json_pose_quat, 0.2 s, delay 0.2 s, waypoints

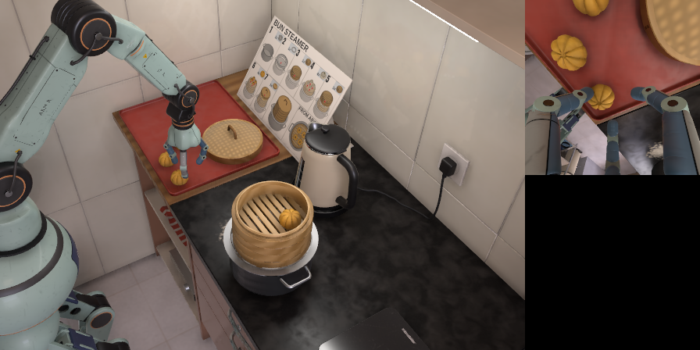R 442 94 58, -4 0 -100, 50 -87 -2, 62, tips 0 -39 146, 34 19 147, -33 20 147. Base. Camera 38 -1018 1159, 36 61 -70, 86 -51 0
{"arm": {"position": [0.442, 0.094, 0.058], "rotation": [0.004, -0.966, -0.257, 0.021], "gripper": 0.062, "thumb": [0.000, -0.039, 0.146], "index": [0.034, 0.019, 0.147], "middle": [-0.033, 0.020, 0.147]}, "base": [0.000, 0.000, 0.000]}

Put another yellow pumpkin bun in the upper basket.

{"arm": {"position": [0.443, 0.095, 0.028], "rotation": [0.004, -0.966, -0.257, 0.020], "gripper": 0.065, "thumb": [0.000, -0.041, 0.146], "index": [0.035, 0.020, 0.147], "middle": [-0.035, 0.021, 0.147]}}
